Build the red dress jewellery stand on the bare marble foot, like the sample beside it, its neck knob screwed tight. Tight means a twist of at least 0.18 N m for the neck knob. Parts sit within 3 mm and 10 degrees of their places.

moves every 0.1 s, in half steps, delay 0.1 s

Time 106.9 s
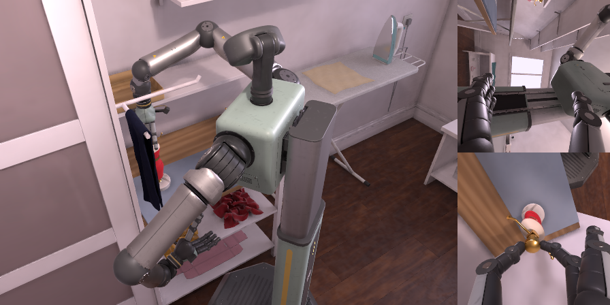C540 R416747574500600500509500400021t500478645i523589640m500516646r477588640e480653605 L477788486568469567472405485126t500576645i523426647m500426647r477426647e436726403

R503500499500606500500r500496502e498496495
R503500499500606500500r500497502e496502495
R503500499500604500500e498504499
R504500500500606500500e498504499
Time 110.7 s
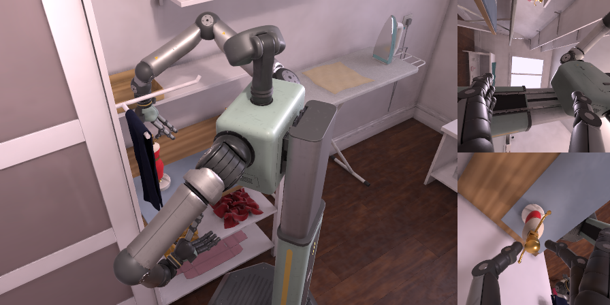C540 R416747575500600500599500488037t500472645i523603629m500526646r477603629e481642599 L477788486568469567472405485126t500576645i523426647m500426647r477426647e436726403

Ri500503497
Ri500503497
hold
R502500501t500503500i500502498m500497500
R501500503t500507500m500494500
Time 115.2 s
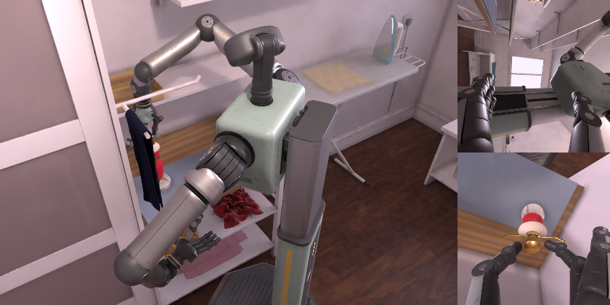C540 R415747574500600500455500411036t500471645i523597634m500526646r477600631e481645600 L477788486568469567472405485126t500576645i523426647m500426647r477426647e436727403

R504498500500394500500e498502499
R506498501500396500500m500501500e497506501
R506498501500396500500
R503498502500398500500e498502499
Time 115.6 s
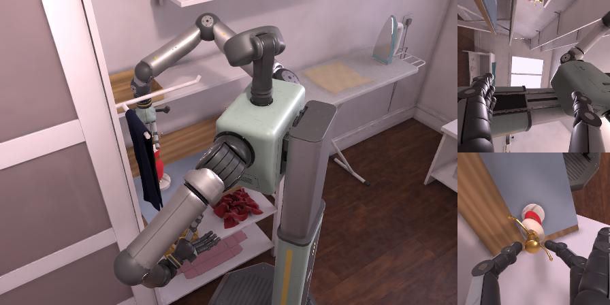C540 R416747574500600500533500406037t500472645i523602630m500526646r477603629e481644600 L477788486568469567472405485126t500576645i523426647m500426647r477426647e436727403

R504500500500396500500
R503500502500396500500e497504501
R503498502500396500500e498508503
R503500502500404500500
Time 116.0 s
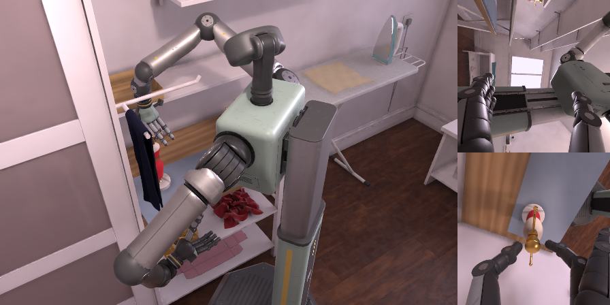C540 R416747574500600500591500458037t500472645i523602630m500527646r477603629e481643599 L477788486568469567472405485126t500576645i523426647m500426647r477426647e436726403

R503498502500442500500
R504498500500478500500
hold
hold
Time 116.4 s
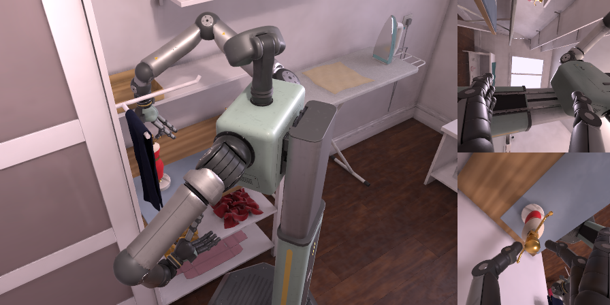C540 R416747574501600500600499493037t500472645i523602630m500527646r477603629e481642599 L477788486568469567472405485126t500576645i523426647m500426647r477426647e436727403

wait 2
R502498501t500503500m500497500
Rt500507500m500494500
R503500502t500510500m500491500
Rt500512500m500489500
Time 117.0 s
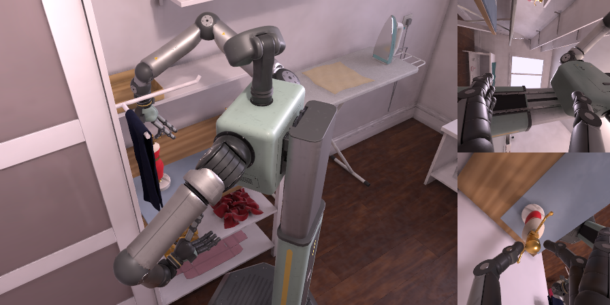C540 R416747575501600500600499493030t500475645i523602630m500523646r477603629e481643599 L477788486568469567472405485126t500576645i523426647m500426647r477426647e436727403

Rt500501500m500499500
R503500502500506500500t500503498i500499500m500496498r500498501
R504500500500544500500t500507496i500496503m500490495r500495504
R503498499499584502500t500509496i500493506m500487495r500494505
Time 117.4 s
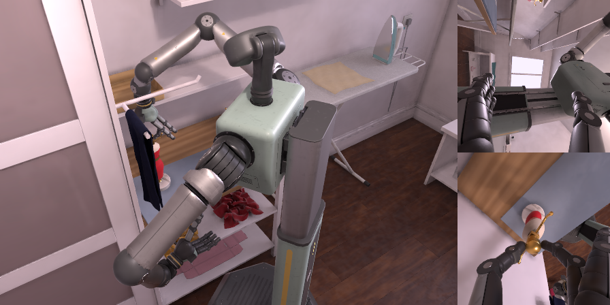C540 R416747575501600500599499486023t500478645i523600632m500519646r477601630e481643599 L477788486568469567472405485126t500576645i523426647m500426647r477426647e436727403

R502498501499600502500i500494505r500494505
R502498501500604500500t500511497i500496503m500487496r500494505
R502496501500604500500i500496503r500493505
R502498501500604500500m500486495r500493505
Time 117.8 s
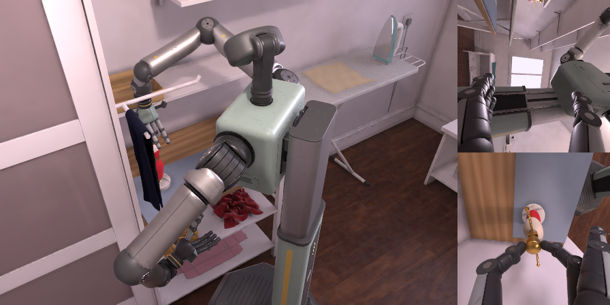C540 R416748574500600500562500422021t500479644i523592638m500518646r477594636e481649603 L477788486568469567472405485126t500576645i523426647m500426647r477426647e436726403

R502498501500604500500i500497502r500493504
R501498498500604500500r500493504e494510499
R500498500500602500500e496500495
R500498500500604500500r500494503e497498494
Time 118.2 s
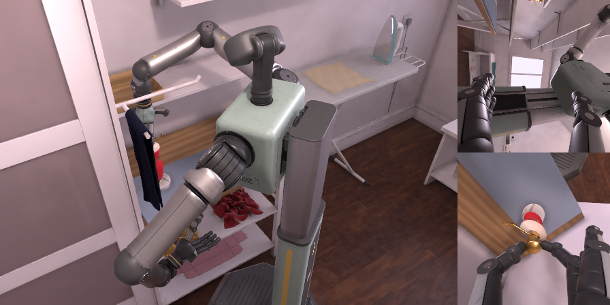C540 R416747574500600500488500401021t500479645i523589640m500518646r477586641e480653605 L477787486568469567472405485126t500576645i523426647m500426647r477426647e436726403

R500498500500604500500e498502496
R502498501500604500500e498500496
R502500501500606500500i500499500r500496502e498504499
R502500501500604500500e498500496
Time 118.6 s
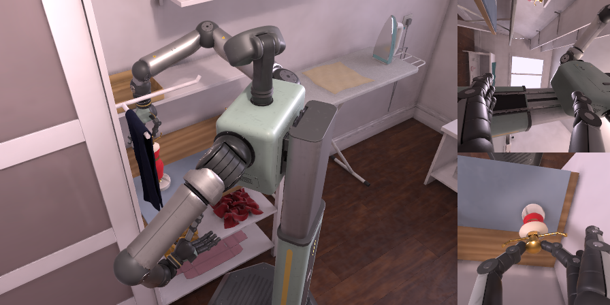C540 R415748574500600500421500439021t500479645i523588640m500518646r477581644e480653605 L477788486568469567472405485126t500576645i523426647m500426647r477426647e436726403

R501500503500604500500i500498501e497504498
R502500501502602501500i500495503
R503500502502606501500e498510503
R502500504499598502500e500500500
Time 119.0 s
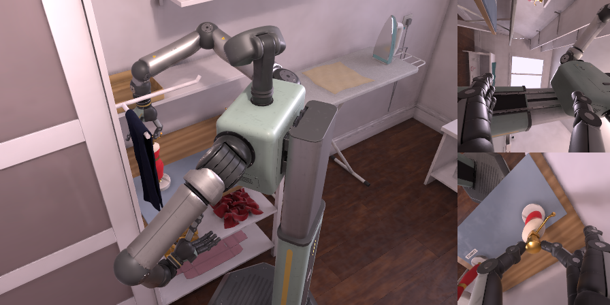C540 R415748575500600501401500514021t500479645i523585642m500518646r477578645e479654605 L477788486568469567472405485126t500576645i523426647m500426647r477426647e436726403

R502500504499560502500
hold
R502500501
R502500501500500500500
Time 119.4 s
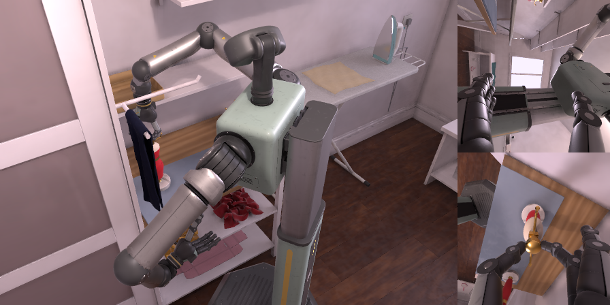C540 R415748575500600500413500549021t500479645i523582644m500518646r477578645e480654606 L477788486568469567472405485126t500576645i523426647m500426647r477426647e436727403

hold
Rt500508498m500490497
R501498503t500503499m500496499
Rt500499500m500501500
hold
R503498502500492500500m500501500
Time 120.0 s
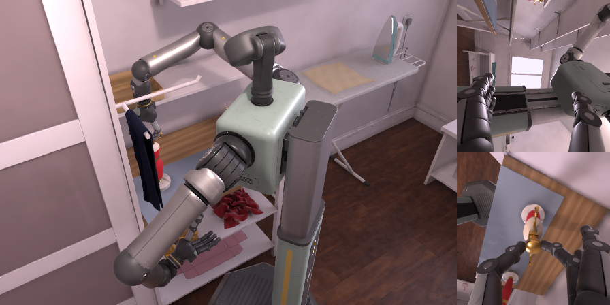C540 R415747575500600500413500549023t500478645i523582644m500518646r477578645e480654606 L477788486568469567472405485126t500576645i523426647m500426647r477426647e436727403

R502498501500454500500t500500499m500502500
R502498501500416500500t500498500m500503500
R503498499500400500500t500495499i500507496m500506500r500508496e502474485
R503498499500396500500t500495500i500511493r500514492
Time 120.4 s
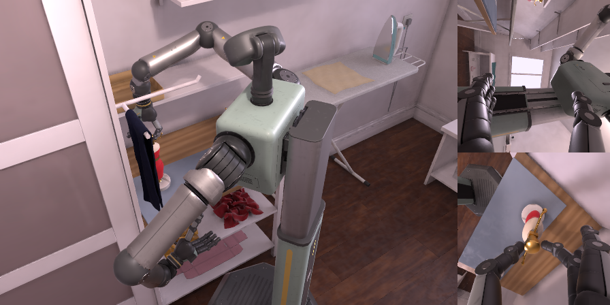C540 R415747575500600500404500526026t500476645i523582644m500520646r477578645e480653605 L477788486568469567472405485126t500576645i523426647m500426647r477426647e436727403

R504498500500396500500t500497500i500511493m500504501r500519488
R504498500500396500500i500510493r500513491e502478485
R504498500500396500500i500508493r500511492
R504498500500396500500m500501500r500507495
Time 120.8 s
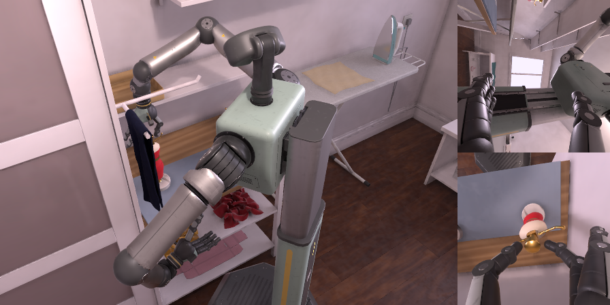C540 R415747574500600500418500442036t500472645i523595636m500526646r477595635e480647602 L477788486568469567472405485126t500576645i523426647m500426647r477426647e436726403

R504498500500396500500i500504497e500490491
R504498500500396500500i500506495
R504498500500396500500r500502498e499498497
R504498500500398500500e499504502
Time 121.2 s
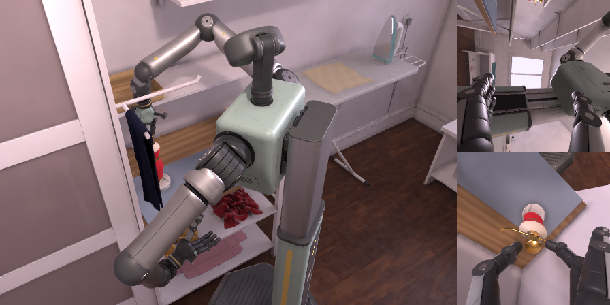C540 R415747574500600500485500401037t500472645i523598633m500526647r477601631e481643599 L477788486568469567472405485126t500576645i523426647m500426647r477426647e436727403

R503500502498396499500i500502498e497506501
R505498503500396500500e497504501
R505498503500394500500e499504502
R503498502500396500500i500502498e499500497
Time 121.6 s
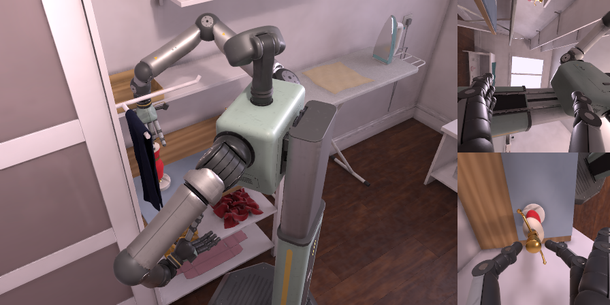C540 R416747574500600500560500420037t500472645i523601631m500526647r477601631e481644600 L477788486568469567472405485126t500576645i523426647m500426647r477426647e436726403

R503498502500396500500i500503497e498504499
R503498502500402500500
R503498502500442500500
R504496500500478500500
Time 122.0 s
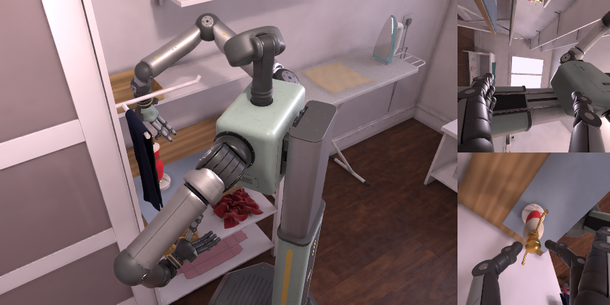C540 R416747575501600500599499484037t500472645i523600631m500526647r477601631e481644599 L477788486568469567472405485126t500576645i523426647m500426647r477426647e436727403

R503498499
hold
Rt500502500i500502498m500498500r500502498
R504500500t500505500m500495500
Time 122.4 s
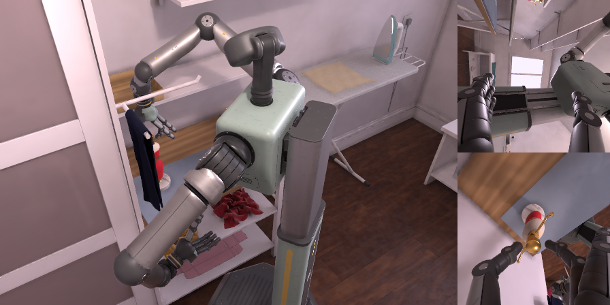C540 R416747575501600500600499494037t500472645i523600631m500526647r477601631e481643599 L477788486568469567472405485126t500576645i523426647m500426647r477426647e436727403

R505502498t500509500m500492500
Rt500511500m500490500
Rt500506500m500495500
Rt500502498i500502498m500497498r500501499
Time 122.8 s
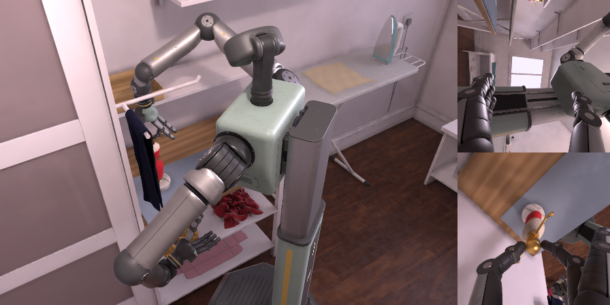C540 R416747575501600500600499493023t500478646i523600632m500519647r477600631e481643599 L477788486568469567472405485126t500576645i523426647m500426647r477426647e436727403

R505500498500508500500t500505497i500499500m500491496r500499501
R505500498500544500500t500509496i500496503m500486494r500495504
R504498498499584502500i500495504m500488495r500493505
R503498499500602500500t500511497i500496503m500487496r500493505
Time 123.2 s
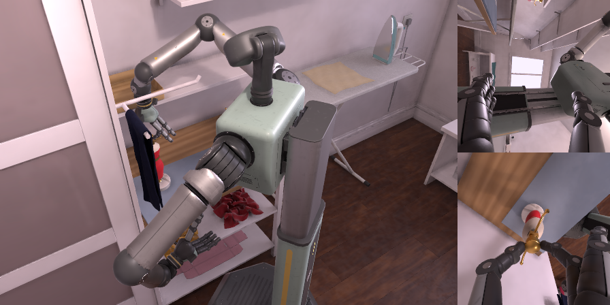C540 R416748574501600500596499470021t500478645i523594636m500517645r477597634e481644600 L477788486568469567472405485126t500576645i523426647m500426647r477426647e436727403

R503498499500602500500i500497502r500493505
R503498499500604500500m500488496r500493504
R503498499500606500500i500499500r500493504e495522509
R503498499500604500500
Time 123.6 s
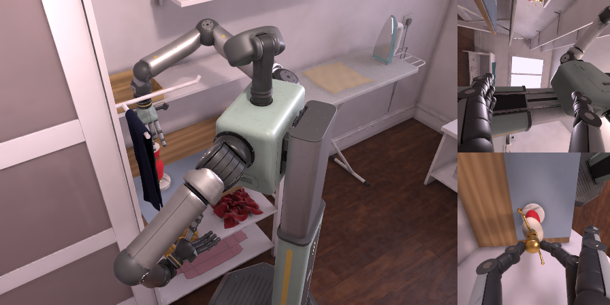C540 R416748574500600500546500411021t500478645i523588641m500517646r477587640e480651604 L477788486568469567472405485126t500576645i523426647m500426647r477426647e436727403

R503498499500604500500t500511496r500494503e495512502
R502498501500604500500e496508500
R502498501500602500500r500495503e498500496
R502498501500604500500r500496502e498500496
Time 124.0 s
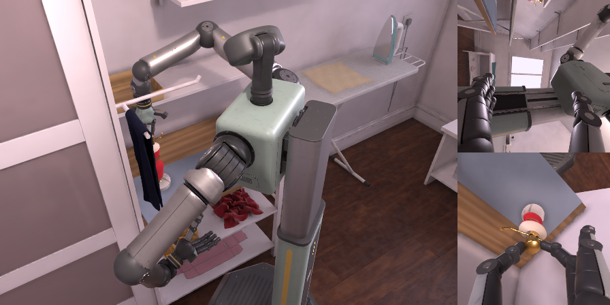C540 R416748574500600500470500405021t500478645i523584643m500517646r477581644e480653605 L477788486568469567472405485126t500576645i523426647m500426647r477426647e436726403

R503498499500606500500e498500496
R503498499500606500500e497504498
R503498499500604500500e498502496
R502500501500606500500e498504499
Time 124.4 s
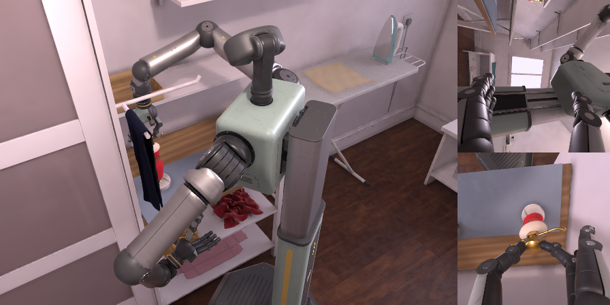C540 R415748574500600500411500455021t500478645i523584643m500517646r477578645e480653605 L477788486568469567472405485126t500576645i523426647m500426647r477426647e436726403

R503500502500604500500
R503500502500604500500e496512502
R502500501500596500500e498500496
R503498499500558500500
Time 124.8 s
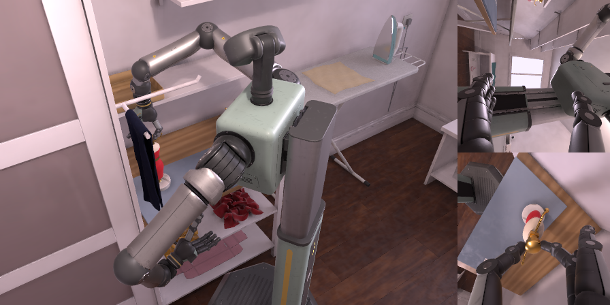C540 R415748575500600500405500532021t500479644i523584643m500517646r477578645e480655606 L477788486568469567472405485126t500576645i523426647m500426647r477426647e436726403

R501498498500522500500
hold
hold
R503498499t500508498i500504498m500490497
Rt500503499i500501499m500497499
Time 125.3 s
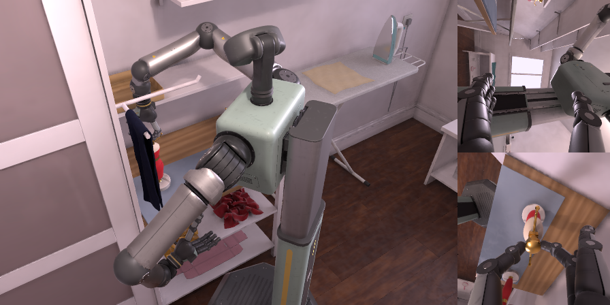C540 R415748575500600500412500548021t500479644i523584643m500517646r477578645e479654605 L477788486568469567472405485126t500576645i523426647m500426647r477426647e436726403

Rt500499500i500499500m500501500
R503498499499492502500i500499501
R503498499499458502500t500499500
R502498501500420500500t500499500m500501500e499480486
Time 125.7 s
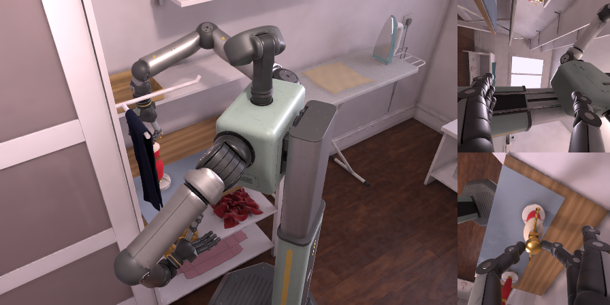C540 R415748574500600500411500546024t500477645i523584643m500519646r477578645e480654606 L477788486568469567472405485126t500576645i523426647m500426647r477426647e436726403

R503498499502400501500t500497500i500502499m500504500r500504498
R503496499500398500500t500494500i500508495m500506500r500511494
R503498502500398500500t500494500i500512491m500506500r500515491
R503500502500398500500t500497500i500508494r500515490e503476483
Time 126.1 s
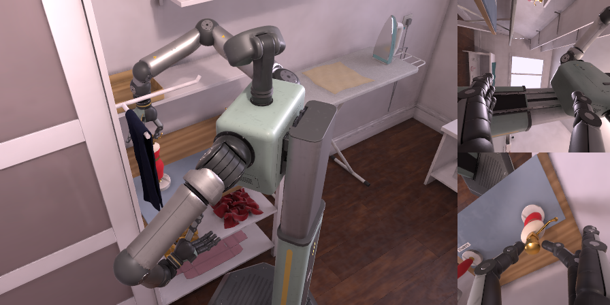C540 R415747574500600500402500480030t500474645i523587641m500522646r477582643e480650603 L477788486568469567472405485126t500576645i523426647m500426647r477426647e436726403

R504498500500400500500i500511491r500512491
R505496498500400500500t500501500r500509493
R504498500500398500500i500509492
R505500503500398500500r500503498e498496495
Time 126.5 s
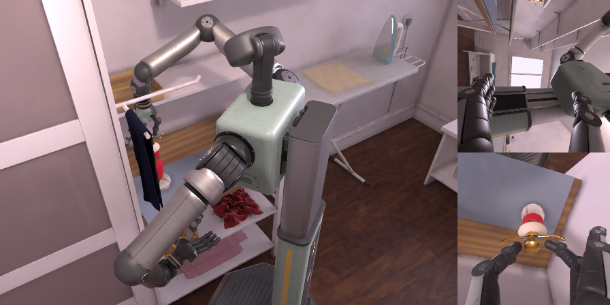C540 R415747574500600500445500417037t500471645i523596635m500526646r477598633e481645600 L477788486568469567472405485126t500576645i523426647m500426647r477426647e436727403

R503498502500398500500i500505495r500503498e498504503
R503500502500400500500e498506503
R503500502500400500500
R506498501500398500500e499500497
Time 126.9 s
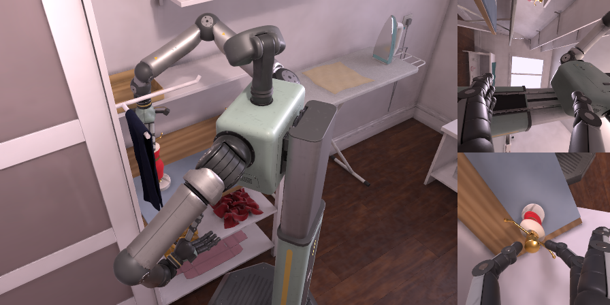C540 R416747574500600500518500402036t500472645i523598634m500526646r477602629e481644600 L477788486568469567472405485126t500576645i523426647m500426647r477426647e436726403

R507496499500400500500
R506500501500398500500e497506501
R503500502500398500500
R502500504500406500500e496508502
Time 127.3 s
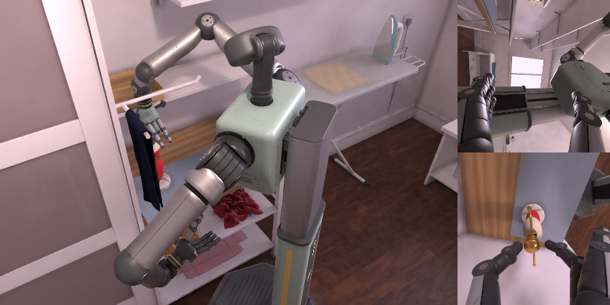C540 R417747574500600500582500443036t500472645i523598634m500526646r477603629e481643599 L477788486568469567472405485126t500576645i523426647m500426647r477426647e436727403

R503498502500442500500
hold
R504498500500498500500
R503498499
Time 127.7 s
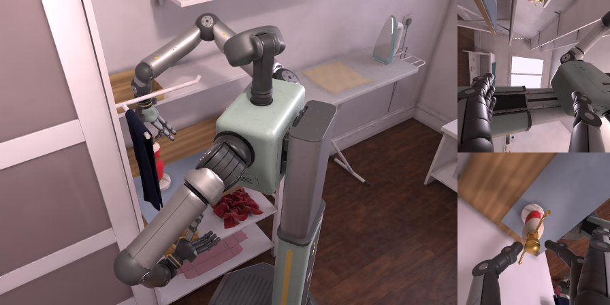C540 R417748574501600500599499485036t500472645i523598634m500526646r477603629e481644600 L477788486568469567472405485126t500576645i523426647m500426647r477426647e436726403

Rt500502500m500499500
R503500502t500505500m500496500
Rt500508500m500492500
R503500502t500511500m500490500
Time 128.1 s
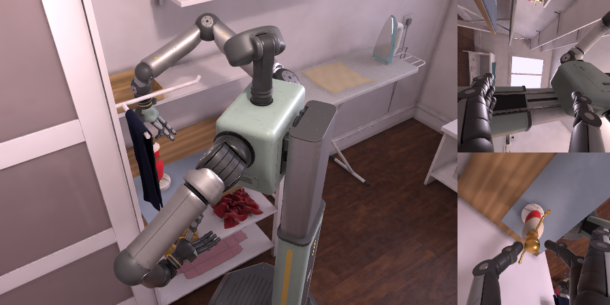C540 R417748574501600500599499484034t500474645i523598634m500525646r477603629e481644600 L477788486568469567472405485126t500576645i523426647m500426647r477426647e436726403

Rt500503500
Rt500502499i500504496m500498499r500499501
R504500500500506500500t500506497i500502499m500494497r500496504
R504500500500542500500t500510496i500498501m500489495r500494505
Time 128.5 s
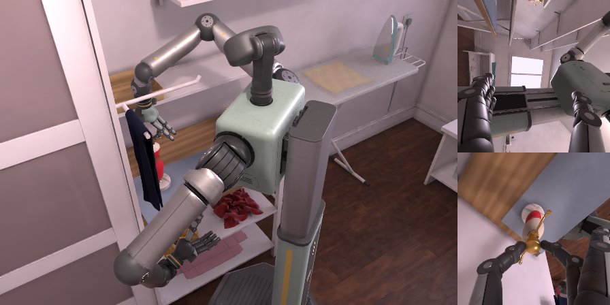C540 R416748574501600500599499484023t500477646i523598634m500518647r477602629e481644600 L477788486568469567472405485126t500576645i523426647m500426647r477426647e436726403

R502498501500582500500i500495504r500493506
R502498501499598502500t500512496i500494505m500487495r500492506
R503498499499600502500i500493505r500494504e498522512
R503498499500602500500
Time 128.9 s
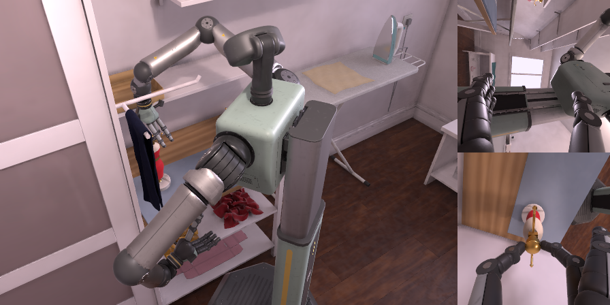C540 R416748574500600500579500438021t500478645i523594636m500517645r477594637e481648603 L477788486568469567472405485126t500576645i523426647m500426647r477426647e436726403

R503498499500602500500r500495503
R503498499500600500500i500496502r500494503
R503498499500602500500i500496503r500494503e495512502
R503498499500602500500i500495503r500495503e497502498
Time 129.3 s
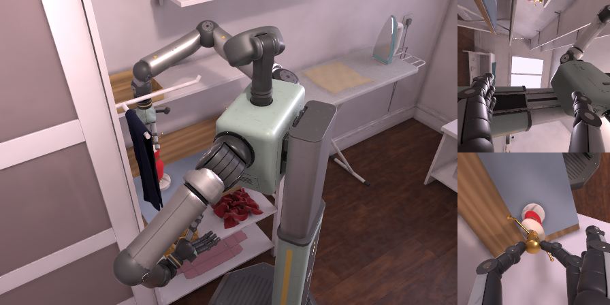C540 R416748574500600500512500401021t500478645i523588640m500517645r477587641e480653605 L477788486568469567472405485126t500576645i523426647m500426647r477426647e436727403

R503498499500602500500i500497502r500494503e498500496
R502498501500602500500i500501499e498502496
R502498501500600500500i500501499r500497501e496502495
R502498501500602500500r500498501e497504498
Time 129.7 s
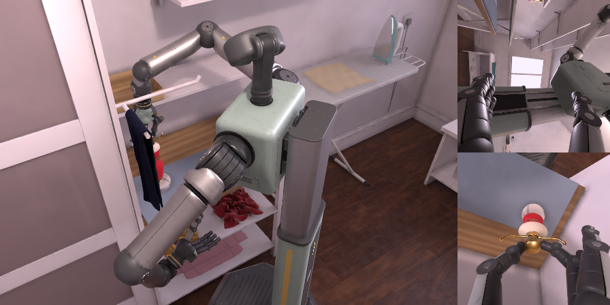C540 R415748574500600500440500420021t500479645i523584643m500517645r477580644e480653605 L477788486568469567472405485126t500576645i523426647m500426647r477426647e436727403

R502498501500604500500i500498501e498504499
R502498501499602502500i500497502e499498497
R502498501500602500500
R503498502500602500500
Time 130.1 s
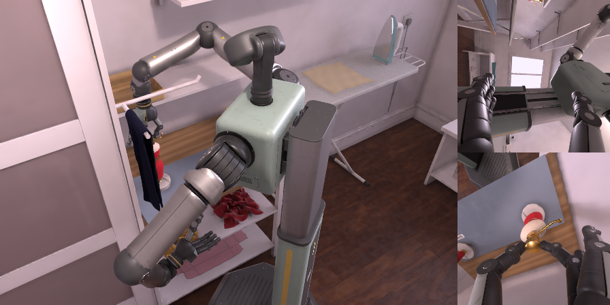C540 R415748574500600500401500486021t500479645i523584643m500517645r477578645e480653605 L477788486568469567472405485126t500576645i523426647m500426647r477426647e436727403

R503500502500596500500i500500499e497506501
R502500501500558500500
Ri500500499
Ri500496502
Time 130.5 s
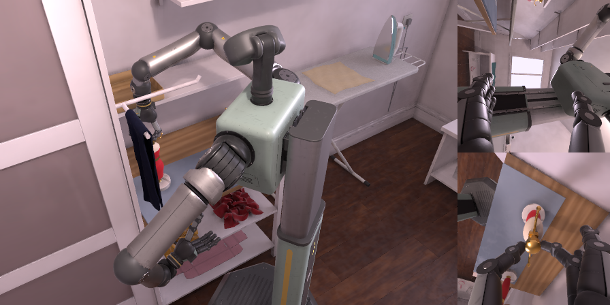C540 R415748575500600500412500548021t500479645i523582643m500517645r477578645e479655606 L477787486568469567472405485126t500576645i523426647m500426647r477426647e436726403

hold
R502498501t500508498i500497501m500490497
Rt500503499i500501499m500497499
Rt500499500i500503498m500501500
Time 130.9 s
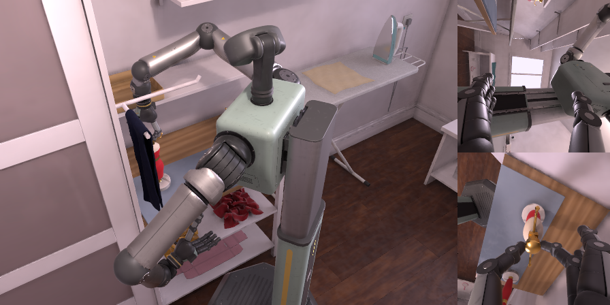C540 R415748575500600500413500548021t500478645i523578645m500518646r477578645e479655606 L477788486568469567472405485126t500576645i523426647m500426647r477426647e436726403

R502496501
R502498501499494502500t500499500i500502499m500501500
R503498499499456502500m500501500e500486491
R503498499500416500500t500498500m500503500
R503498499502400501500t500495499i500507496m500506500r500508496
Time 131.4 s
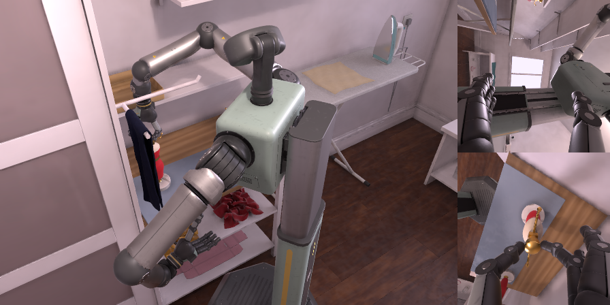C540 R415748575500600500406500535025t500476645i523581643m500519646r477578645e480653605 L477788486568469567472405485126t500576645i523426647m500426647r477426647e436727403

R503498499500396500500t500494500i500514492r500514492e500476484
R504498500500394500500t500496500i500515491m500505501r500517489
R504498500500394500500t500499500i500513491r500513491
R504498500500396500500i500508494r500511492e501476482
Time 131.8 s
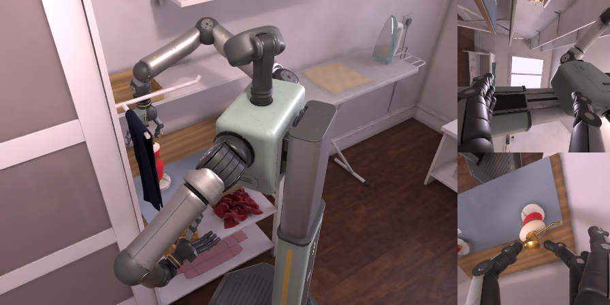C540 R415748574500600500409500460035t500471645i523593636m500525646r477590639e480648602 L477788486568469567472405485126t500576645i523426647m500426647r477426647e436726403

R504498500500396500500i500505496r500508494
R504496500500396500500i500503497e500492491
R504496500500394500500r500502498e498502499
R504498500500398500500
